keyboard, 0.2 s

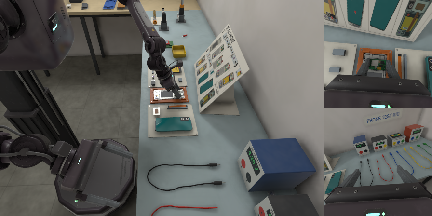R -100 459 195, 88 46 -10, -15 7 -99, 110. L 86 651 731, 52 85 3, 6 0 -100, 47. Base. Camera 681, 0 73 69, 100 0 0

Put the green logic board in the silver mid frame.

L> f3 x2
